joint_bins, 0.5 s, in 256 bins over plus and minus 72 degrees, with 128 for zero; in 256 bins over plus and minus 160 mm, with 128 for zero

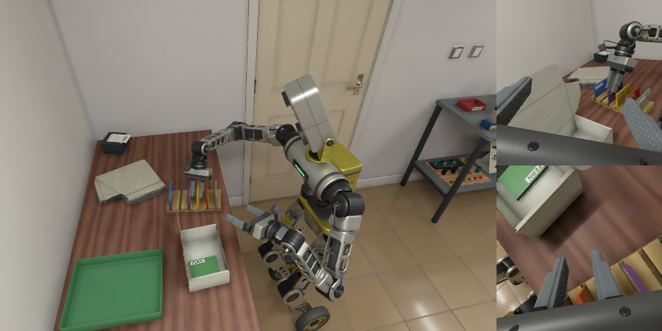R joints 55 57 -48 104 -95 78 -12, 482 -215 148, 24 43 -87, 79 -61 -8, 28. L joints 18 26 4 137 79 -66 142, 404 104 330, 52 -85 -7, -80 -45 -39, 110. Torso joints 380. Base. Camera 682 787 1159, -31 -70 -64, -93 38 3

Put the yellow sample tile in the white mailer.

126 141 132 118 144 138 78 66 128 128 128 128 128 128 128 255 128 128 128 128
